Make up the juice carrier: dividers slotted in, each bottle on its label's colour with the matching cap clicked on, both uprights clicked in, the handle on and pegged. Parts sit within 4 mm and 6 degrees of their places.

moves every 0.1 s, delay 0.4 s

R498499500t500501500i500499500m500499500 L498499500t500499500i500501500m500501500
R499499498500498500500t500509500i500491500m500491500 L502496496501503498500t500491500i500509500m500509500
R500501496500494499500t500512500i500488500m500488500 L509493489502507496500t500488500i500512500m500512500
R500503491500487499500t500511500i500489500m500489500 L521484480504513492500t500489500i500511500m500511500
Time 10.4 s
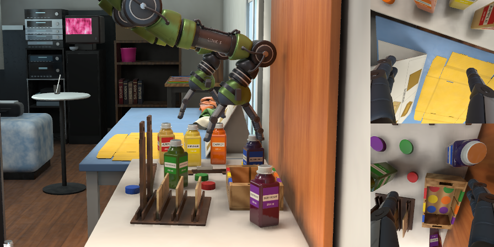C509 R532573648500600500599500517126t500425646i512574647m488574647e469486637 L513573756500600500401500483126t500575645i512426647m488426647e450486746

R499505486500479498500t500510499i500490499m500490499 L533474473506520487500t500489500i500511500m500511500
R494505483500472497500t500511500i500489500m500489500 L541462471509526482500t500489500i500511500m500511500
R488504482500466497500t500511500i500489500m500489500 L543452473511529478500t500489500i500511500m500511500
R480501483499463497500t500512500i500488500m500488500 L537442478513530476500t500489500i500511500m500511500
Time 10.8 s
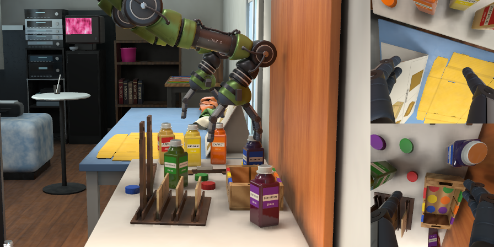C509 R532573647500600500598500522108t500436646i512562647m488562647e469486637 L516571754503600502401503489109t500564646i512438647m488438647e450487744

R473498486499461497500t500511500i500489500m500489500 L527435484514530476500t500489500i500511500m500511500
R466494491499461497500t500511500i500489500m500489500 L512430492514531478500t500489500i500511500m500511500
R461490495499461497500t500504500i500497500m500497500 L498427500515532481500t500497500i500503500m500503500
R457487499499461497500t500516498i500488499m500488499 L483430512516533487500t500485498i500511499m500511499
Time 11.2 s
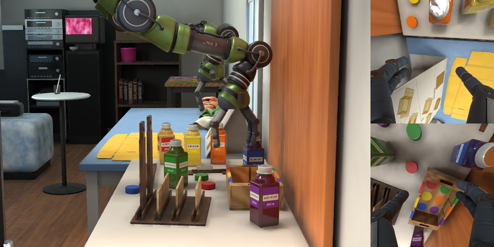C509 R530575642503600501585497552082t500449646i512549647m488549647e462493636 L530559746525597508404523518083t500551646i512450647m488450647e446491736

R455484502499460498500t500503500i500497500m500497500 L471436525516533494500t500496499i500503499m500503499
R454482505499460498500t500514497i500488498m500488498 L460447541515532502500t500485497i500512498m500512498
R454479507499460499500t500495500i500502500m500502500 L453459555513530509500t500504500i500499500m500499500
R454477510500461499500 L448473566510527515500t500505501
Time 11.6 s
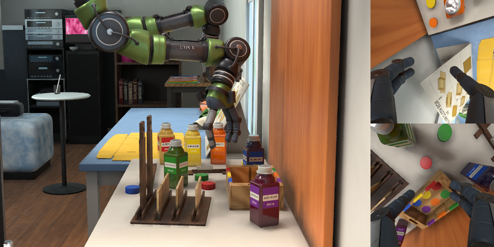C509 R520573639506600502557495582062t500461646i512539647m488539647e443504634 L533537745548587509423537553064t500541646i512460647m488460647e434499733

R455474513500461500500 L446485572508524519500i500495501m500495501
R457472515500461501500 L444495574505520522500
R460470516499460501500 L443502574503517523500
R463468518499460501500 L442507572502514523500
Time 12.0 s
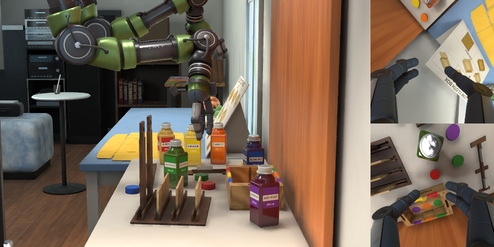C509 R506567641506600504518495598054t500464645i512535646m488535646e423511631 L520522758546589505444524579054t500536645i512465646m488465646e425504737

R466466519500460501500 L441511569501512523500
R470463521500461501500 L447512560500509521500
R473460522499461501500 L456511548500507517500
R477457523498461501500 L468508534500504512500
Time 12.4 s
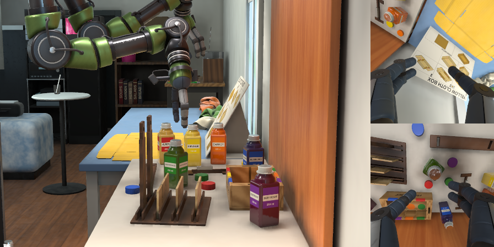C509 R494558646503600506476495597059t500461645i512537646m488537646e408513627 L503522781525597502457510590060t500539646i512462647m488462647e421505744

R481453523498460501500 L478505522500503508500
R484452522497460501500 L485503514500502506500
R486451521497461501500 L489502510
R487455520497461501500 L492501507501501503500
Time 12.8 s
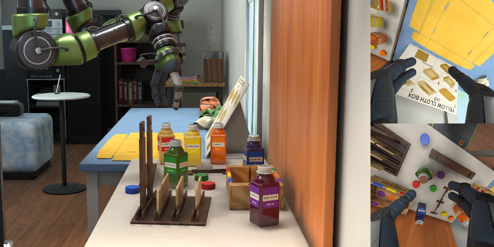C509 R485547653500600505439495579059t500461645i512537646m488537646e401513624 L488526798506600500465502593060t500539646i512462647m488462647e419506749

R487461517497461501500
R486471515499461502500
R487479512500462503500
R489487510501467504500
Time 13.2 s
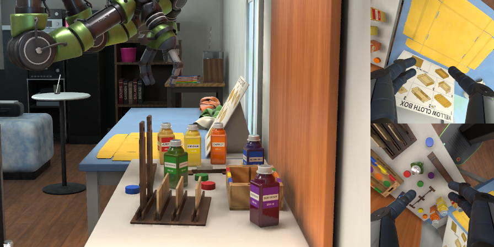C509 R481532660497600501412497547059t500461645i512537646m488537646e402513624 L484527802501600500466501594060t500539646i512462647m488462647e418506751

R492492506502474504500 L499499499
R494496504502482503500
R496498502502488502500
R497499501501493501500
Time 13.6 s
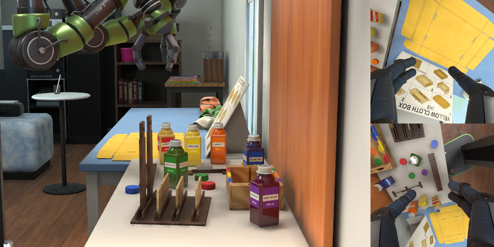C509 R477524664494600499401494509059t500461645i512537646m488537646e402513625 L483527803500600500466500594060t500539646i512462647m488462647e418506751

hold
hold
hold
hold
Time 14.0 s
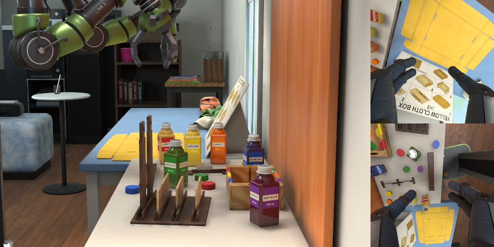C509 R475523666492600499401492492059t500461645i512537646m488537646e402513625 L483527803500600500466500594060t500539646i512462647m488462647e418506751

hold
hold
R498499499 L498499499
L498498498
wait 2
L499499499
hold
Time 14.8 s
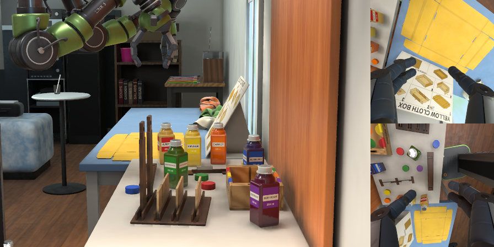C509 R475523666492600499401491491059t500461645i512537646m488537646e402513625 L483527803500600500466500594060t500539646i512462647m488462647e418506751

hold
B500499499
B501492496
B504479489
B506464482
B508452475
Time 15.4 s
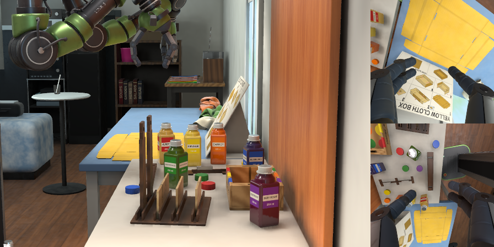C509 R475523666492600499401491491059t500461645i512537646m488537646e402513624 L483527802500600500466500594060t500539646i512462647m488462647e418506751

B509443470
B510438467
B510436467
B509439468
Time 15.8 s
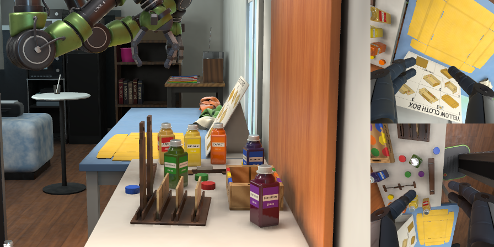C509 R478523650492600499400492495059t500461645i512537646m488537646e403513611 L493527786500600500471500596060t500539646i512462647m488462647e425506736

B508446471
B507455476
B505467483
B503481490
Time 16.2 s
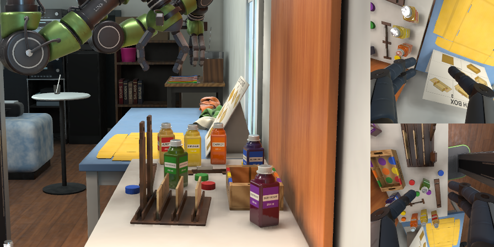C509 R484523613491600501400491505059t500461645i512537646m488537646e405513583 L511527747500600501480499598060t500539646i512462647m488462647e439506706

hold
hold
hold
hold
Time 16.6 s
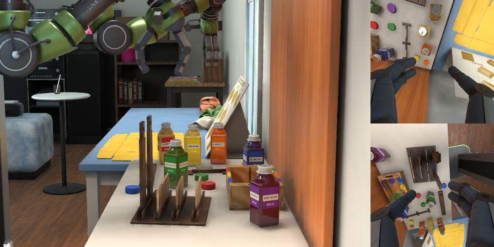C509 R485523592491600501401491510059t500461645i512537646m488537646e405513568 L519526725500600501485499599060t500539646i512462647m488462647e445506688

L499498496500500500500
L499498495
hold
hold
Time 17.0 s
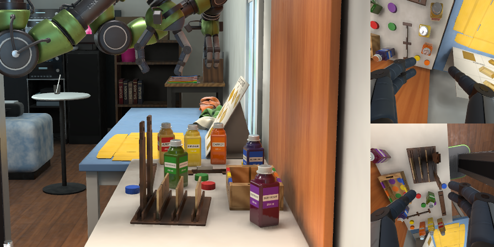C509 R484523595492600500401492510059t500461645i512537646m488537646e405513568 L519527728500600500485500599060t500539646i512462647m488462647e445506689

hold
hold
R499501501 L499502501
R499508499e501508500 L499507499e501508500
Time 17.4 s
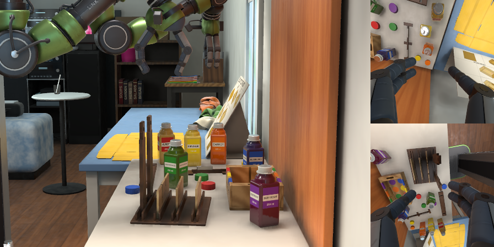C509 R485523593491600501401491510059t500461645i512537646m488537646e405513568 L519527726500600500485500599060t500539646i512462647m488462647e445506688

R499517498e501517500 L499516498e501517500
R499526498e500525500 L499524498e501525500
R499529499e500529500 L499528499e500528500
R499526500e502529501 L499526500e501528500
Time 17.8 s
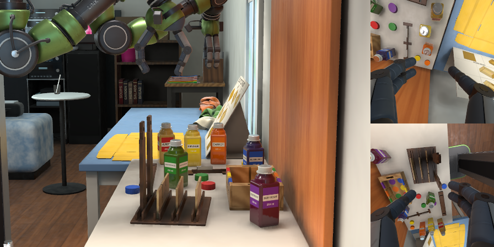C509 R485524594492600501401492510059t500461645i512537646m488537646e405513568 L519528727500600500485500599060t500539646i512462647m488462647e445506688

R499519500e502522501 L499519500e501521500
hold
hold
hold
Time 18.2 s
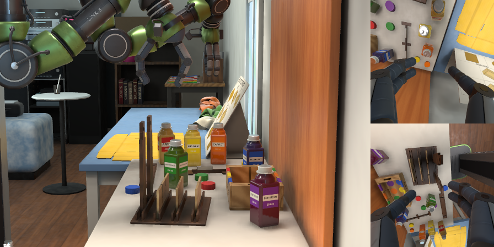C509 R485532594491600501401491510059t500461645i512537646m488537646e404521568 L519536726500600500485500599060t500539646i512462647m488462647e445514688

R498500499
hold
hold
R499501500t500501500i500499500m500499500
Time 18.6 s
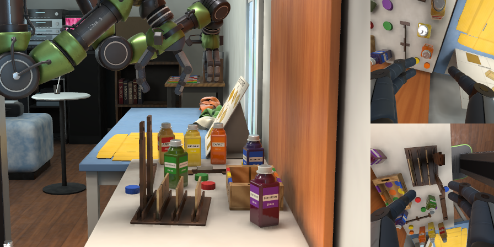C509 R485534594492600501401491510059t500461645i512537646m488537646e405525568 L519538726500600500485500599060t500539646i512462647m488462647e445517688

R498508499500499498500t500509500i500491500m500491500
R498519498500498497500t500512500i500488500m500488500
R498536497501498496500t500512500i500488500m500488500
R499552497501500496500t500511500i500488500m500488500
R499566497501501499500t500508500i500493500m500493500
R499573499500502503500t500507498i500494498m500494498
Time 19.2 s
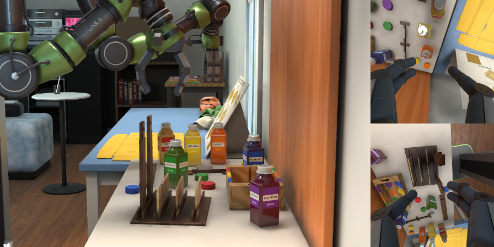C509 R484536594493600501401493509046t500468645i512531647m488531647e403524567 L519538727500600500485500599060t500539646i512462647m488462647e445517688

R499572500t500502500i500497500m500497500
R499567500500501503500t500504499i500496499m500496499
R499557500t500514495i500489497m500489497
R499547500t500500501i500499500m500499500
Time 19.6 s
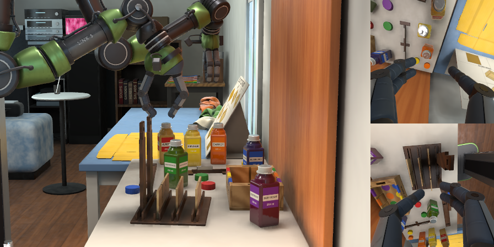C509 R485554593494600501401494509024t500479645i512520646m488520646e394524563 L519538726500600500485500599060t500539646i512462647m488462647e445517688

R498535500t500508497i500493498m500493498
R498524500t500494503i500504502m500504502
R499514499t500504499i500497500m500497500
Rt500495503i500504502m500504502
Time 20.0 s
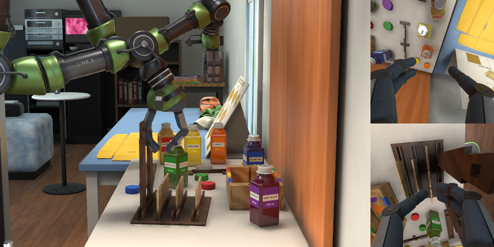C509 R485573593491600501401491510009t500487642i512513644m488513644e392523563 L519538726500600500485500599060t500539646i512462647m488462647e445517688

hold
hold
hold
R499507500
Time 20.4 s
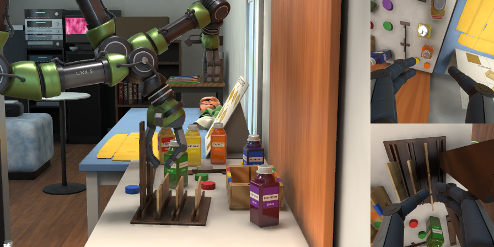C509 R485579593491600501401491510010t500486644i512513645m488513645e391523563 L519538726500600500485500599060t500539646i512462647m488462647e445517688

R499514501
R499520501
R500522500
R500522500
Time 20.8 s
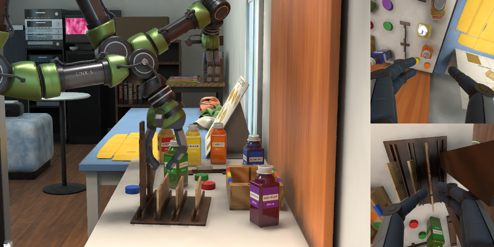C509 R485580593491600501401491510017t500482646i512516646m488516646e391523563 L519538726500600500485500599060t500539646i512462647m488462647e445517688

R500519500
R499515500
R499511500
hold
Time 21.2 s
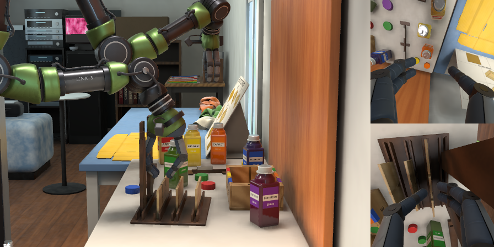C509 R485586593491600501401491510017t500482646i512516646m488516646e392523563 L519538726500600500485500599060t500539646i512462647m488462647e445517688

hold
R499501499
hold
hold
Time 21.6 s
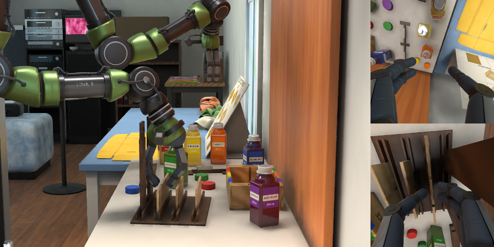C509 R485591593491600501401491510017t500482646i512516646m488516646e392523563 L519538726500600500485500599060t500539646i512462647m488462647e445517688

hold
Rt500504500i500496500m500496500
Rt500505500
Rt500505500i500495500m500495500
Rt500505500i500495500m500495500
Rt500505500i500495500m500495500
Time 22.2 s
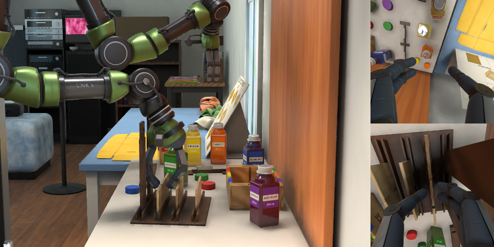C509 R485591593491600501401491510016t500483646i512516646m488516646e392523563 L519538726500600500485500599060t500539646i512462647m488462647e445517688

Rt500505500i500495500m500495500
Rt500501500i500495500m500495500
Rt500507497i500495498m500495498
Rt500518490i500487493m500487493
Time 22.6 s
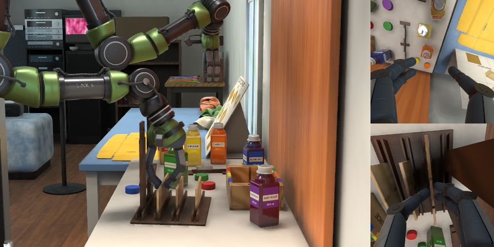C509 R485591593491600501401491510004t500489646i512510647m488510647e392523563 L519538726500600500485500599060t500539646i512462647m488462647e445517688

R499500500t500528482i500480488m500480488
R499498500t500529481i500478488m500478488
R499489500i500478488m500478488
R499477500t500527483
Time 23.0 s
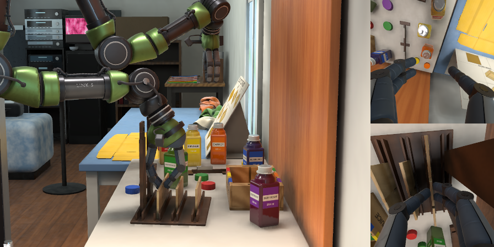C509 R485591593491600501401491510000t500491645i512508647m488508647e392523563 L519538726500600500485500599060t500539646i512462647m488462647e445517688

R499461500
R499448500
R499437500
R499433499
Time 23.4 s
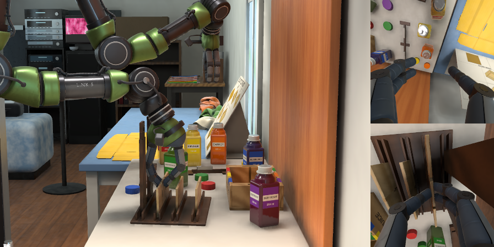C509 R485589593491600501401491510000t500492644i512508646m488508646e392523563 L519538726500600500485500599060t500539646i512462647m488462647e445517688

R502443500501500498500
R509458502502500497500
R526472508502499498500
R546481514501499500500
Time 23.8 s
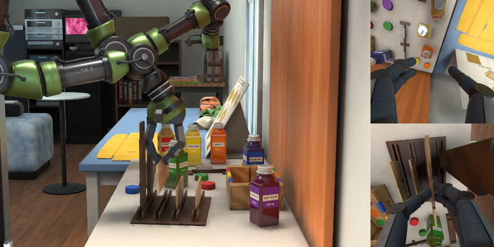C509 R485572593492600501401492510000t500492644i512508646m488508646e392523563 L519538726500600500485500599060t500539646i512462647m488462647e445517688

R565485522499499503500t500526484i500476487m500476487
R577489529498499507500
R583493536496499509500
R584498540495498511500
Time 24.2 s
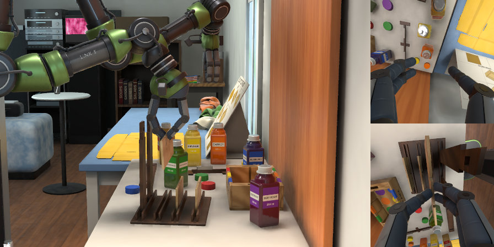C509 R491560595494600503401494510000t500493644i512508646m488508646e399524565 L519538726500600500485500599060t500539646i512462647m488462647e445517688

R581507542495496510500
R575518541497495508500
R564531537501495501500
R551539530504496494500
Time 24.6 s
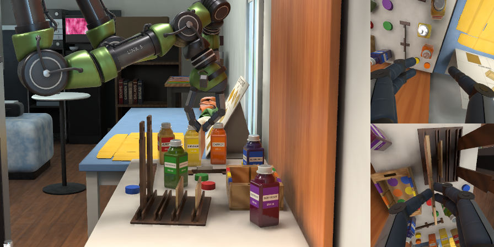C509 R515559605485599499402485509000t500493644i512508646m488508646e428522577 L519538726500600500485500599060t500539646i512462647m488462647e445517688

R533539520505497491500t500525485
R517533511504499492500
R506522504
hold
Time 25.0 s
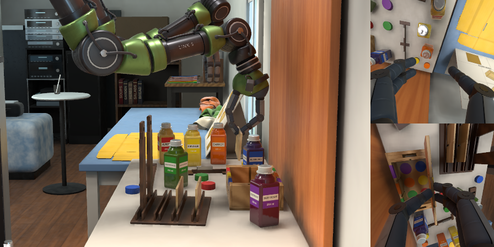C509 R537566617479598497402480504000t500493644i512508646m488508646e451512587 L519538727500600500485500599060t500539646i512462647m488462647e445517688

hold
R499501499501500499500
hold
hold
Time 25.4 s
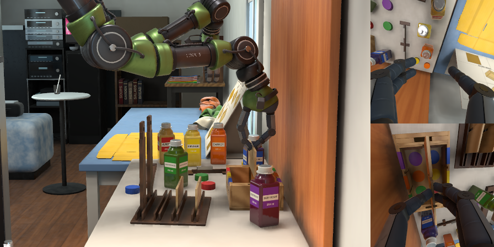C509 R542574620486599500401486503000t500493644i512508646m488508646e452511588 L519538726500600500485500599060t500539646i512462647m488462647e445517688

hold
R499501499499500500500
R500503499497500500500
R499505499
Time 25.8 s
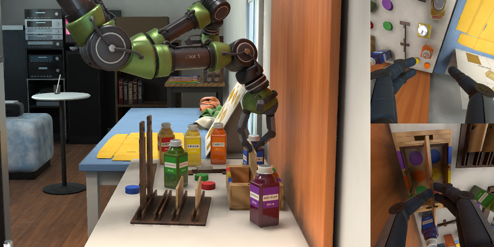C509 R542575620486599500401486503000t500493644i512508646m488508646e452511587 L519538727500600500485500599060t500539646i512462647m488462647e445517688

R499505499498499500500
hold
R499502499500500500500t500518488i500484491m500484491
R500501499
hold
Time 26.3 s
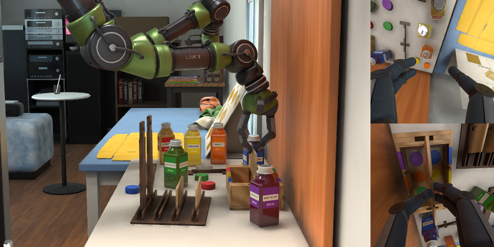C509 R542576620486599498401486503000t500499641i512503644m488503644e452510588 L519538727500600500485500599060t500539646i512462647m488462647e445517688

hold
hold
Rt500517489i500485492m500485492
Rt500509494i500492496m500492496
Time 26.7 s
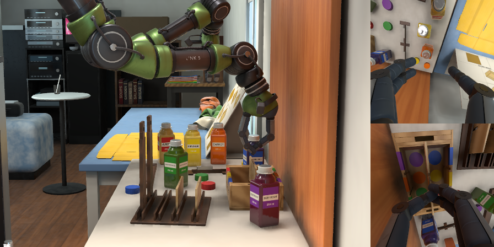C509 R542577620486599498401486503000t500501640i512501643m488501643e453510588 L519538727500600500485500599060t500539646i512462647m488462647e445517688

Rt500493502i500506501m500506501
Rt500481505i500516503m500516503
Rt500481505i500516503m500516503
hold
Ri500505501m500505501
Rt500498500
